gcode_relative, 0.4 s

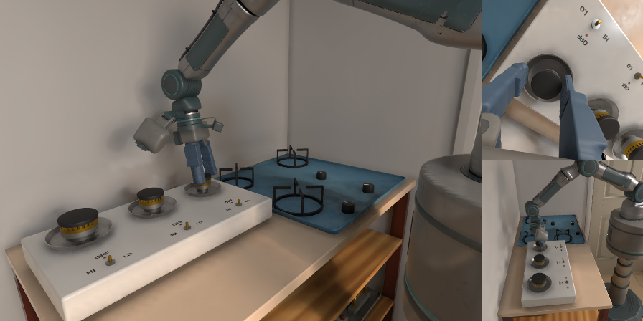R 611 273 109, -17 -6 -98, -61 79 6, 58. Base. Camera -102 596 387, 81 -51 -28, -54 -84 -3

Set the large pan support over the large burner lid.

G91 G1 X-0.5 Y2.2 Z6.3
